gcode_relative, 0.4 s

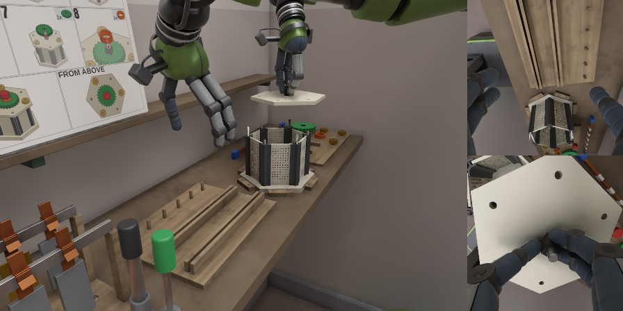R 488 55 212, 6 -5 -100, 76 -65 8, 9, tips 0 -12 144, 12 12 146, -12 14 146. L 475 402 202, -3 -21 -98, 99 -14 0, 99, tips 0 59 146, 12 -58 147, -12 -57 147. Base. Camera 134 777 351, 55 -75 -36, -81 -58 -3

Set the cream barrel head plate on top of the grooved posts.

T1 G91 G1 X-8.7 Y47.7 Z-38.3 A-0.1 B-0.2 C-1.1 S0.0
T2 G91 G1 X0.0 Y0.0 Z0.0 A0.0 B0.0 C0.0 S99.7
